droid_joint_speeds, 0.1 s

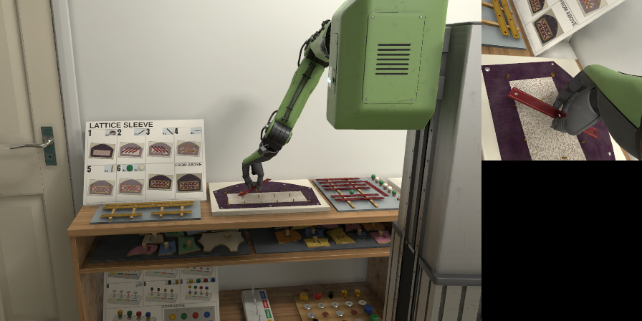R joints -63 89 103 -39 122, 278 -540 68, -7 -5 -100, 75 -66 -2, 15, tips 14 31 125, 24 60 126, 6 62 126, -10 40 63. Torso joints 845. Base. Camera 280 846 548, 3 -96 -27, -100 -3 0

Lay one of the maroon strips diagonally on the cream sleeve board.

[0.17, -0.32, -0.13, 0.17, -0.27, 1.00, 0.000, 0.000, 0.000, 0.000, 0.000, 0.000, 0.000, 0.000, 0.000, 0.000, 0.000, 0.000, 0.000, 0.000, 0.000, 0.00]
